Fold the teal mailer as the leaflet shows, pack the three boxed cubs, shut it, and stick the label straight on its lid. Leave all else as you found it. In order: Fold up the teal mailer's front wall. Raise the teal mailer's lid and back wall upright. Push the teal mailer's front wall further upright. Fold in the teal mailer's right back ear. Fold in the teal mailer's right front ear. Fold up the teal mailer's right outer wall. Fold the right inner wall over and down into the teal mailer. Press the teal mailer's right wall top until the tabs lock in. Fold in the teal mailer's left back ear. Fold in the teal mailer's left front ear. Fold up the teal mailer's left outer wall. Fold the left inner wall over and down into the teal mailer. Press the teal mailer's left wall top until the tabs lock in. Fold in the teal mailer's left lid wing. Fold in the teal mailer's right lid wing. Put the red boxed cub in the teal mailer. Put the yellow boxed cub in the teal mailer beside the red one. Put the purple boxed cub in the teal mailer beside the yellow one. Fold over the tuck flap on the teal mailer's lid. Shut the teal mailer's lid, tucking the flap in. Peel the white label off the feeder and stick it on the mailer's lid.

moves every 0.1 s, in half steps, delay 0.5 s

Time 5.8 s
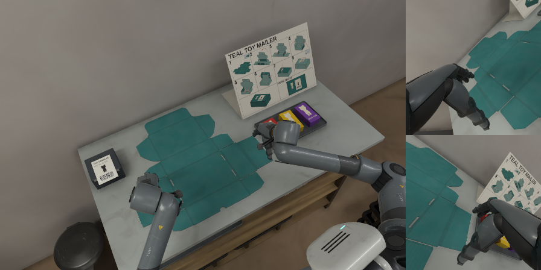C552 R543746425501600500470500595096t517487622i529606624m506607625r482607621e632723371 L446733367500600499531500405096t517513622i529394623m506393625r482393621e440740274

hold
R500496500 L500498500
R500490500e500490500 L500490500e500490500
R500480500e500478500 L500478500e500478500
R500470500e500468500 L500468498e500468498
R502460500e500462500 L500460498e500462500
R500452500e500458500 L500452500e499456504
R500448500e498456502 L500448500e497454505
R500456500e500460500 L500456500e498460502
R500462500e500462500 L500462500e500462500
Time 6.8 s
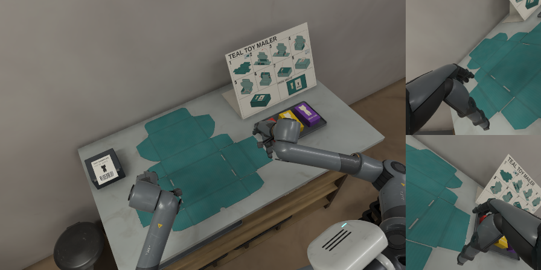C552 R543743425501600500470500595096t517487622i529606624m506607625r482607621e632721371 L446730367500600499531500405096t517513622i529394623m506393625r482393621e440738274

R500462498e500462500 L502462500e500462500
R500462498e500462500 L500462500e500462500
R502464500e502462500 L500464500e502462500
R502462500e500460500 L500462500e502460500
R500458500e500458500 L500458500e500458500
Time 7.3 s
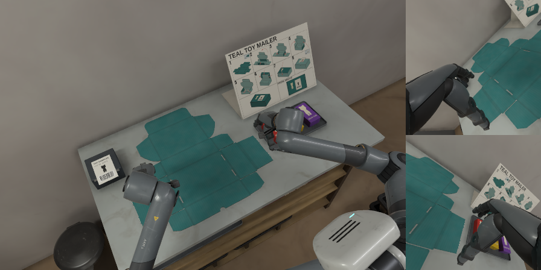C552 R543729425500600500470500595096t517487622i529606624m506607625r482607621e632707371 L446716367500600499531500405096t517513622i529394623m506393625r482393621e440724274

R500460500e500460500 L500460500e500460500
R500460500e500460500 L500460500e500460500
R500458500e500458500 L500458500e500458500
R500456500e500458500 L500456500e500458500
R500458500e500460500 L502458500e500458500
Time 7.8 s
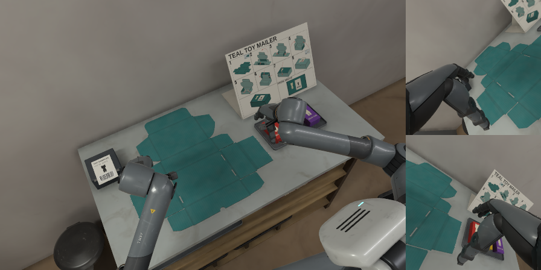C552 R543718425501600500470500595096t517487622i529606624m506607625r482607621e632696371 L446706367500600499531500405096t517513622i529394623m506393625r482393621e440713274

R500460500e500460500 L502460500e500460500
R500462500e500460500 L500462500e500462498
R500462500e500462500 L500462500e500462500
R500462500e500462500 L500462498e500462500
R500462500e500462500 L500462498e500462500
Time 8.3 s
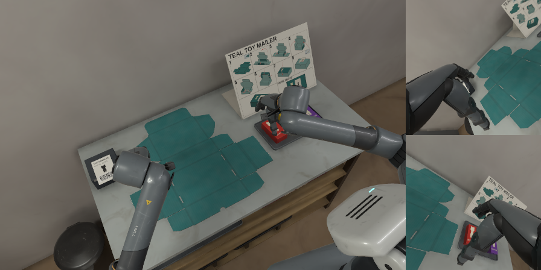C552 R543708425500600500470500595096t517487622i529606624m506607625r482607621e632687371 L446695367500600499531500405096t517513622i529394623m506393625r482393621e440704274

R500462500e500462500 L500462500e500462500
R500466500e502464498 L500466500e502464498
R500474500e503466497 L500474500e505466493
R502486498e502478498 L500484500e503478495
hold
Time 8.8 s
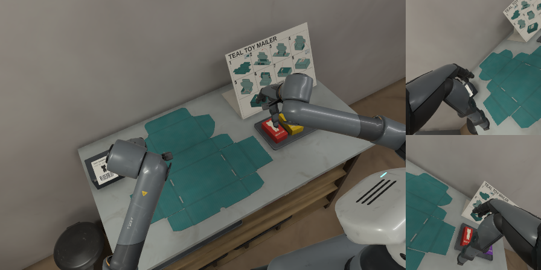C552 R543697425501600500470500595096t517487622i529606624m506607625r482607621e632677371 L446685367500600499531500405096t517513622i529394623m506393625r482393621e440694274

R500498500
hold
hold
hold
B501500502
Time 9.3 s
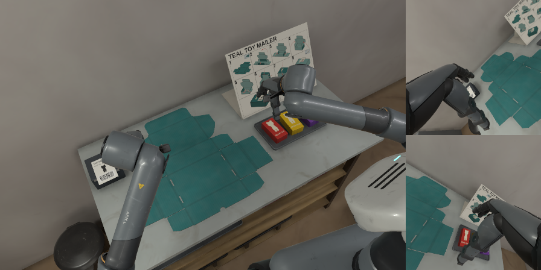C552 R543691424501600500470500595096t517487622i529606623m506607625r482607621e632668371 L446678367500600500531500405096t517513622i529394623m506393625r482393621e441685273

B507500514
B516500532
R495502503 B524501550
R489504507 L491506504 B528501557
B526501552
B520501538
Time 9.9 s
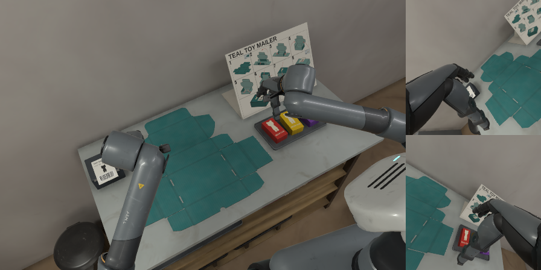C552 R543690425500600500470500595096t517487622i529606623m506607625r482607621e632668371 L446678367500600499531500405096t517513622i529394623m506393625r482393621e440685274

R507496494 B510500520
L511492495
R512496497
hold
hold
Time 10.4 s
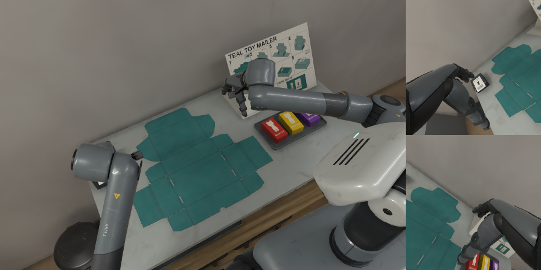C552 R512691431501600500455501589096t517487622i529606623m506607625r482607621e610668392 L426678358500600499546499411096t517513622i529394623m506393625r482393621e437685264

R496502501
hold
hold
hold
hold
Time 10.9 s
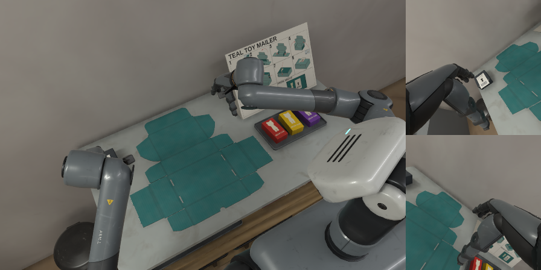C552 R507690431500600500452500588096t517487622i529606623m506607625r482607621e605668396 L423677355500600500549500413096t517513622i529394623m506393625r482393621e436685263

Rt507501501i500504498m500497500r500498500
Rt514507501i501505498m500487501r501491502
Rt515516503r501488503
Rt509527504i501505498m500490502r501488502
Rt503529502i501505498m500488500r501488501
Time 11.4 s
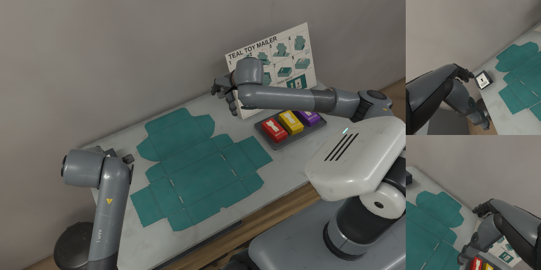C552 R507690431500600500452500588096t517487622i529606623m506607625r482607621e605668396 L423678355500600499549500413096t517513622i529394623m506393625r482393621e436685263

Rt501531498i501505497m500488499r501488501
Rt501530495i501505497m500488499r501488500
Rt501529491i501505497m500488498r501488500
Rt501527488m500488497r501488499
Rt501526485m500488497r501488498
